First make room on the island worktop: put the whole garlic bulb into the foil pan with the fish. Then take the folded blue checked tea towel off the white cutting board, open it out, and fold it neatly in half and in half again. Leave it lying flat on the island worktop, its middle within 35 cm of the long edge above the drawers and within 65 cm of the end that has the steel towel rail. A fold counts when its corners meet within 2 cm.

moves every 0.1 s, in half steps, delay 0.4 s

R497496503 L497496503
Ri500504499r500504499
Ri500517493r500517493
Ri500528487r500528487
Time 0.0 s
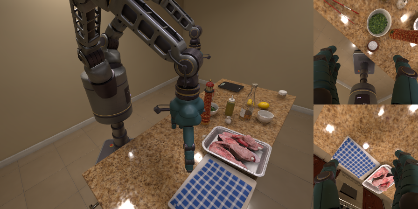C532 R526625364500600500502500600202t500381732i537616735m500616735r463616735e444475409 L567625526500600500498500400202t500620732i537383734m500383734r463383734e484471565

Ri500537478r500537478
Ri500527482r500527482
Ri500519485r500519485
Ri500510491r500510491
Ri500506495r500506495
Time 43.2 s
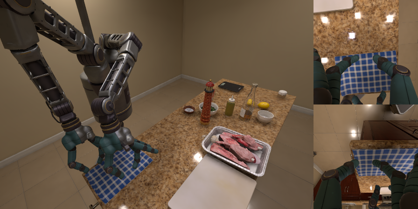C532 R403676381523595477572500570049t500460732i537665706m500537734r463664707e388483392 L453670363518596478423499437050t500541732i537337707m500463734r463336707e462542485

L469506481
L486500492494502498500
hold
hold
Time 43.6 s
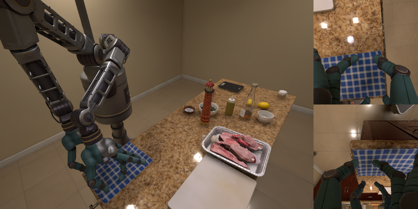C532 R403676380523595477572500570049t500460732i537665706m500537734r463664707e389483392 L437675352522594473421501439050t500541732i537337707m500463734r463336707e445548476

hold
hold
L497496503
R499500502 L497498503
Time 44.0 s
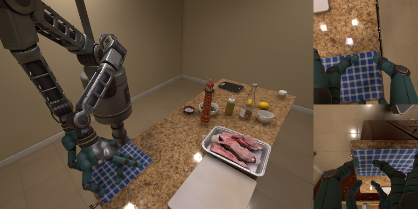C532 R403676381523595477572500570049t500460732i537665706m500537734r463664707e388483392 L434676349523593471420501439050t500541732i537337707m500463734r463336707e440549474

R499506502 L496504502
R496516502 L496516502e494534498
R496528502 L493530502
R496534502 L495538503e494556501
R497530500 L493530502
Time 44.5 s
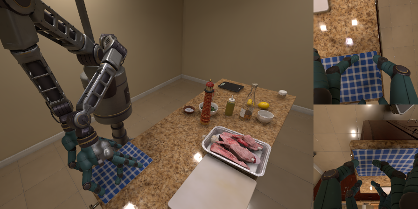C532 R403676380523595477572500570049t500460732i537665706m500537734r463664707e388483391 L434676349523593470420500439050t500541732i537337707m500463734r463336707e441549474

R497520503 L497522503
R497512503 L499512504e494528501
R500512503 L498508506
R500512503 L499508504
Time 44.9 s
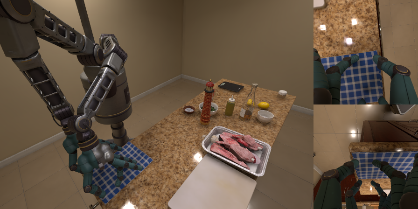C532 R402682380523595477572500570049t500460732i537665706m500537734r463664707e388489387 L433682349523593471420501440050t500541732i537337707m500463734r463336707e441556474

Rm500501501
Rt500499501
hold
R499510502m500501502
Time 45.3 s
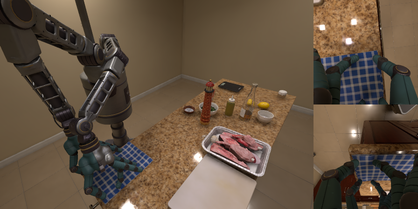C532 R402684380523594476572501570049t500460731i537665706m500537734r463664707e389492385 L433685349523593470420500439050t500541732i537337707m500463734r463336707e441560474

R499504502 L497500503
R499498502t500498501 L499496504
R499496502m500502501 L499494504
Rm500502501
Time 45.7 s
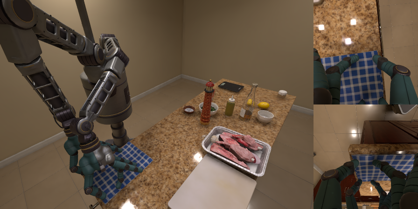C532 R402684380522594476572501570049t500460731i537665706m500537734r463664707e390492385 L433685349522593469420499439050t500540732i537337707m500462734r463336707e442560475

L497496503
hold
Rt500501500m500498500 L497496503500500500500t500498500m500501500
Rt500505500m500494500 Lt500495500m500505500
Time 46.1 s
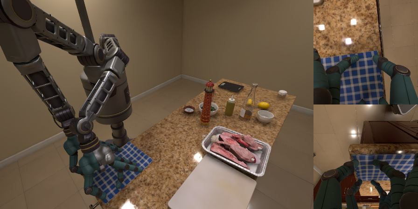C532 R402684380523595477572500570050t500460732i537665706m500537735r463664707e389491386 L433685349522593470420500440050t500541732i537337707m500462734r463336707e442559475

hold
Rt500505500m500494500 Lt500495500m500505500
Rt500505500m500494499 Lt500495500m500505500
Rt500505500m500493499 Lt500495500m500505500
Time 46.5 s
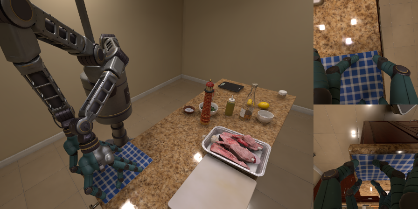C532 R402684380523595477571500570049t500460732i537665706m500537735r463664707e389491386 L433685349522593470420500439049t500540732i537337707m500463734r463336707e442559475

Rt500505500 Lt500495500m500505500
Rt500505500m500495500 Lt500495500m500505500
Rt500505500m500495500 Lt500495500m500505500
Rt500505500m500495500 Lt500495500m500505500
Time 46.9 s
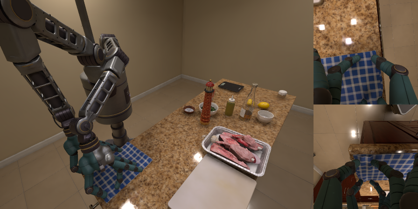C532 R402684380523595477571500570037t500465732i537665706m500530735r463664707e389491386 L433685349522593470420500440037t500534732i537337707m500469734r463336707e442559475

Rt500505500m500494500 Lt500495500m500505500
Rt500506500m500494500 Lt500495500m500505500
Rt500506500m500494500 Lt500495500m500505500
Rt500506499m500493499 Lt500495500m500505500
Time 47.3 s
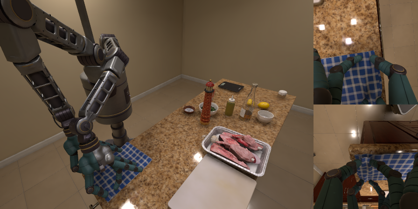C532 R402684380523595477572500570027t500470732i537665706m500525735r463664707e389491386 L433685349522593470420500440025t500529732i537337707m500475734r463336707e442559475

Rt500506499m500493499 Lt500495500m500505500
Rt500506499m500493499 Lt500495500m500505500
Rt500505500m500494500 Lt500495500m500505500
Rt500505500m500494499 Lt500495500m500505500
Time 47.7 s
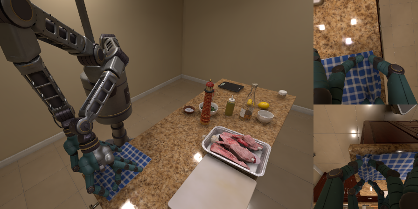C532 R402684380523595477571500570018t500475732i537665706m500521736r463664707e389491386 L433685349522593470420500440014t500524732i537337707m500481734r463336707e442559475

Rt500505500m500499499 Lt500495500m500505500
Rt500503499i500499501m500494498 Lt500495500m500505500
Rt500509496i500493506m500483493r500496504 Lt500495500m500505500
Rt500515493i500490508m500474489r500491508 Lt500494500m500506500
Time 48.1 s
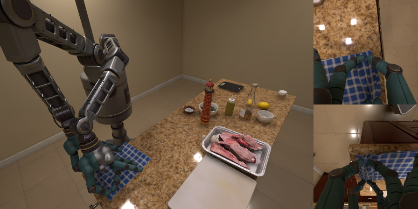C532 R402684380523595477571500570009t500479732i537665706m500516736r463664707e389491386 L433685349522593470420500440003t500518732i537337707m500487735r463336707e442559475

Rt500517492i500490508m500472487r500490508 Lt500494497i500501500m500510496r500502502
Ri500490508m500475488r500489508 Lt500486494i500505504m500521490r500507506
Ri500490507r500490508 Lt500480490i500509508m500530484r500510508
Ri500489507r500489507 Lt500479491i500509507m500530485r500510508
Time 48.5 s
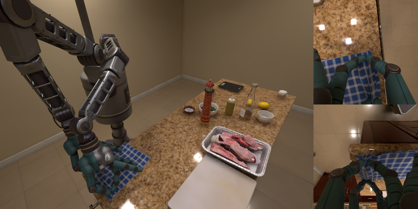C532 R402684380523595477571500570003t500481732i537661709m500512734r463662708e389491386 L433685349522593470420500440000t500515733i537337707m500490736r463336707e442559475

Ri500489507r500489507 Li500508506r500510508
Ri500489507r500494504 Li500508506r500510507
Ri500489506r500503498 Li500509506r500511507
Ri500489506 Li500506504r500511507
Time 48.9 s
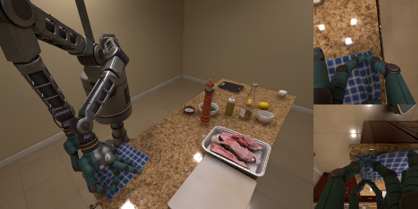C532 R402684380523595477571500570000t500482731i537648719m500511734r463650718e389491386 L433685349522593470420500440000t500515732i537346716m500491736r463344713e442559475

Ri500489506 Li500503502r500511507
Ri500490505r500504497 Li500503502r500511506
R499492504 L502492504r500509505
R502484507 L502482507i500502501
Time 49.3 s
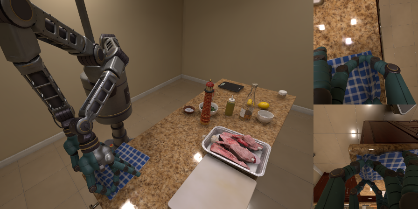C532 R402684380523595477571500570000t500482731i537636727m500511734r463637727e389491386 L433685349522593470420500440000t500514732i537357724m500491736r463357722e442559475

R507468511i500495502 L507468511r500507503
R510454513 L512454514i500501500
R509454515 L512454514i500503501r500504501
R507468511 L508466512i500504502r500503501
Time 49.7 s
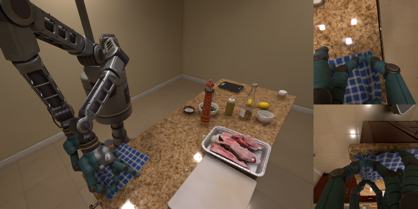C532 R402683380523595478572499570000t500482731i537628731m500510733r463636728e388490386 L433684350523593470420500440000t500514732i537360726m500491736r463367729e442559475

R502484507 L501482506i500506503
L499492502i500506503
hold
Li500505502
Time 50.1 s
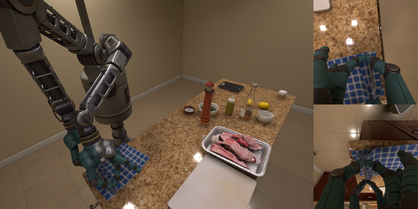C532 R404675383523595477572500570000t500482731i537624732m500510733r463635729e391483391 L436676352523593470420500440000t500513732i537363727m500491736r463374731e447551476

Li500504502
Li500504502
Li500504501
R497496503 Le496516499
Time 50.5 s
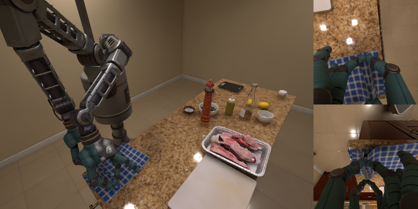C532 R405674383523595477572500570000t500482731i537624732m500510733r463635729e391481393 L436675352522593470420500440000t500513732i537369730m500491736r463375732e447550477

hold
L499496504
hold
hold
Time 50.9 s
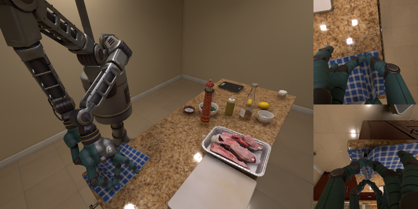C532 R405674383523595477572500570000t500482731i537624732m500510733r463635729e391481393 L436675352522593470420500440000t500513732i537375732m500491736r463375732e447550477

hold
R505490507503500500500 L504490508502500501500
R512480514507500501500e499482514 L512480514503498505500
R526464526513498503500e498462532 L527462527506496512500
R532454533516498503500 L535452536507494516500
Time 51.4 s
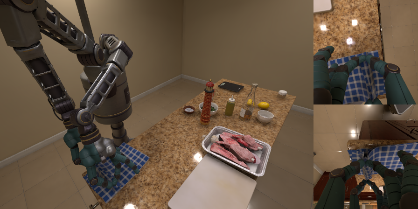C532 R405674383523595477572500570000t500482731i537624732m500510733r463635729e391481393 L436675352522593470420500440000t500513732i537376732m500491736r463375732e448551477

R529460531516498503500 L533456532509494515500
R521472522512498502500 L521470525508496512500
R514480514510500500500 L515478517507498508500
R516482515508498499500 L514478514505498507500
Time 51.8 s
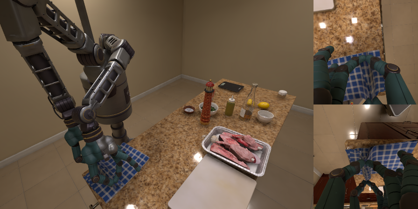C532 R406672385522595480572498570000t500482731i537624732m500510733r463635729e391476397 L438673354520594472421499439000t500513732i537376732m500491736r463375732e453549479

R515480517508498499500 L513476518505496507500
R515480520508500499500 L515476520505496507500
R515480520508500499500 L515476520505498507500
R515484520508498499500 L515478517505498507500t500498500i500494498m500501499r500495498
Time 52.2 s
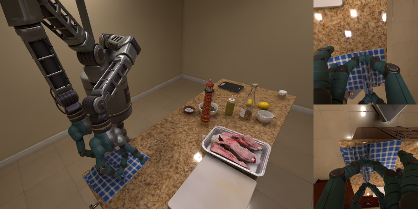C532 R413664391520598491571492570000t500482731i537624732m500510733r463635729e390468404 L444665360511597477423494436000t500513732i537376732m500491736r463375732e460546484

R513486516506498499500 L515480517505498507500i500480490r500481490e506512502
R513486516506500499500 L515482517505498507500t500498499i500474485m500502498r500474485e506516502
R516486518506500499500 L516484518503498505500t500497498i500478486m500505497r500477486
R516484518507500501500 L516482518503498505500t500496498i500488492m500507497r500488492
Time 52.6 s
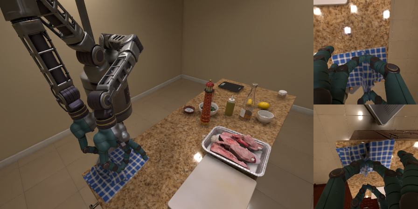C532 R416660394519598497571488570000t500482731i537624732m500510733r463635729e385464408 L448661364507598481425492434000t500513732i537376732m500491736r463375732e464544486

R516484518508498499500e467512496 L516480518505498504500t500496498i500503502m500508497r500503502
R521482522508498499500e487504497 L521478522506498505500t500497499i500505503m500505498r500505503
R540472540512498502500e514494501 L537470540510498510500t500498499i500503502r500502501
R557462556515498507500e545486505 L559460558514498514500i500498498r500498498
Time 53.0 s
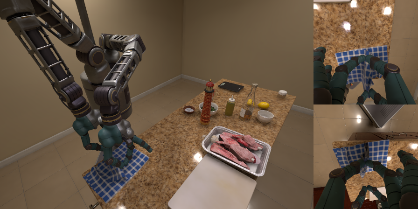C532 R419657397517598501570486570000t500482731i537624732m500510733r463635729e377464411 L451657367503599484427491433000t500513732i537351719m500488736r463351719e468545489

R565462563515498510500e559486504 L565460563516498515500i500496498r500496498
R560470559514498508500e550494499 L561470562516500513500
R556478558511498509500e540502491 L556478558515500510500i500499500r500499500
R558482559511498509500e538510484 L556480561514500508500m500504498r500501501
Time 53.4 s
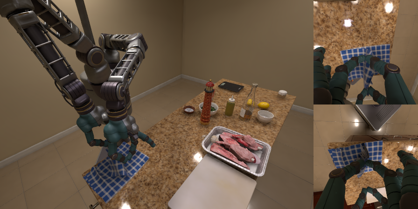C532 R425653402516598508570483569000t500482731i537624732m500510733r463635729e377462413 L457653372499599488428491431000t500513732i537353719m500489736r463353719e472543492

R564486564509496508500e538516474 L563484566513498506500t500498499r500501500
R572494570507496508500e531532458 L570494572513498503500
R574502575504498508500e529548441 L574502575513500503500i500501500r500501501
R574510575502498507500e532564428 L575512576513500500500i500502501r500503502
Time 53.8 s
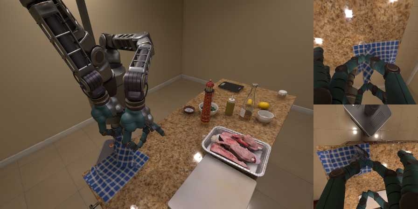C532 R438647415508598517571482568000t500482731i537624732m500510733r463635729e389458415 L470647385489599497429490430000t500513732i537348717m500489736r463348717e480543498

R574518575502498504500e538578420 L574516575511498496500i500503502r500504503
R571524575500498503500e542594416 L569524574509498495500i500504502r500503502
R568530572500498500500e550600422 L566532571509498495500i500504502r500502501
R563538569500498497500e568588441 L563540569509498492500t500499499m500504498
